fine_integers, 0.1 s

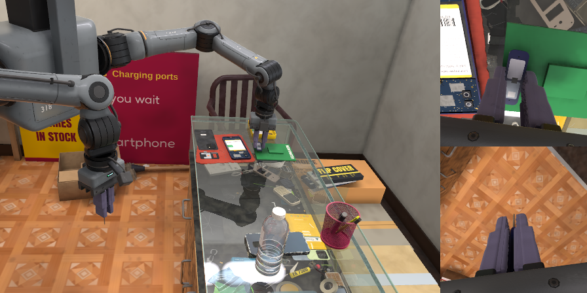R 439 -201 1109, 0 0 -100, -1 -100 0, 9. L 500 520 992, 0 0 -100, 84 54 0, 21. Base. Camera 1005 -709 1723, -42 76 -50, 85 52 9
43892,-20094,110943,31378,-226,65,900,49956,51981,99154,-15008,-27596,-63,2070,0,0,0

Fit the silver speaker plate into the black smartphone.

43876,-20076,110938,31376,-226,64,0,47249,52082,99554,-18925,-25079,-63,1953,1,15,3
